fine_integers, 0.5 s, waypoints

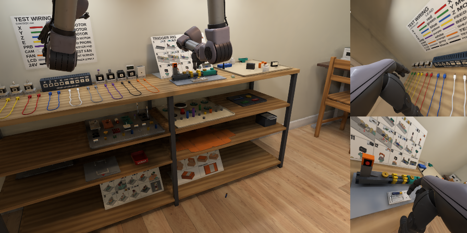R 422 -374 948, 0 -1 -100, 69 -72 1, 37, tips 15 12 114, 24 84 120, 5 43 74, -11 40 66, -27 38 60. L 473 334 1141, 12 23 -97, -62 -74 -25, 96, tips 15 12 123, 26 -105 124, 5 -106 125, -16 -106 122, -40 -102 103. Base. Camera -793 285 1236, 85 -35 -39, -40 -92 -5
42174,-37387,94797,29084,11711,10,3668,1521,1210,11380,2403,8421,12047,500,4335,7414,-1131,4015,6585,-2704,3760,5974,47252,33426,114069,-27154,9768,-492,9600,1503,1199,12309,2592,-10543,12443,500,-10620,12530,-1612,-10633,12168,-3972,-10202,10318,0,0,0

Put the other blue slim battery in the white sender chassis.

34709,-36193,93046,25820,17935,14,1552,1522,2423,10825,2218,6705,10983,500,4379,7394,-1155,4025,6551,-2731,3738,5922,47238,33412,114061,-27145,9763,-494,9600,1500,1194,12310,2592,-10540,12445,500,-10616,12531,-1611,-10632,12169,-3972,-10201,10319,0,-6,0
